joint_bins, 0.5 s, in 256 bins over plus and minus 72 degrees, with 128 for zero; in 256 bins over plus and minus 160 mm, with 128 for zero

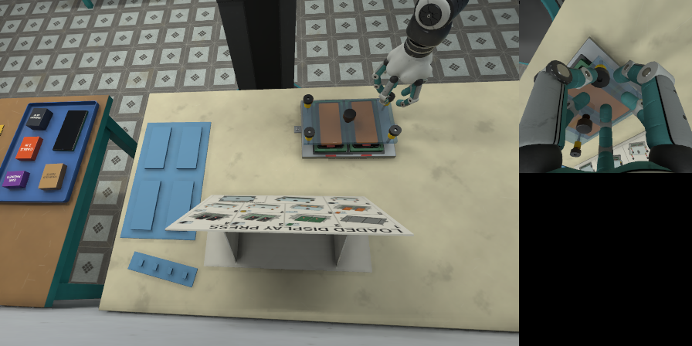R joints -47 40 101 0 38 58, 431 395 106, 0 -1 -100, 98 -19 0, 44, tips 0 -30 147, 29 -10 146, 18 24 146, -17 25 146, -29 -9 146. Torso joints 780. Base. Camera 930 109 739, -39 -10 -92, -3 99 -10

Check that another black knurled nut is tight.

127 132 129 128 123 128 71 128 128 128 128 128 128 128 128 128 128 128 128 128 128 128 128 128 128 128
